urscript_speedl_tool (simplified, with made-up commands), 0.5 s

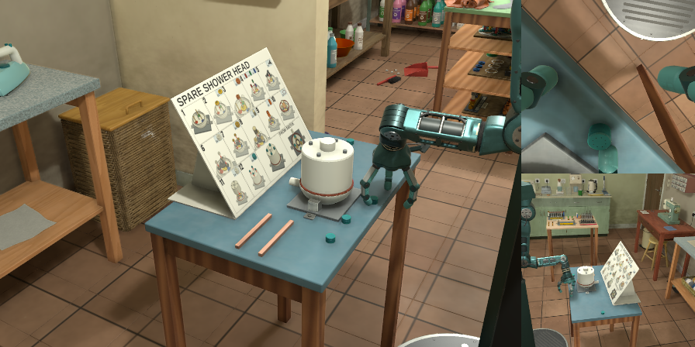R 300 750 1234, 0 100 0, -19 0 -98, 90, tips 0 -54 153, 46 26 153, -46 26 152. Base. Camera 766, -1 48 88, 100 2 0

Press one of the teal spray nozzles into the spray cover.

speedl(in_tool([0.000, 0.000, -0.036, 0.00, 0.00, 0.00]), a=5)
rq_move(99)
set_thumb([0.000, 0.000, 0.000])
set_index([0.000, 0.000, 0.000])
set_middle([0.000, 0.000, 0.000])
set_base([0.000, 0.000, 0.000])
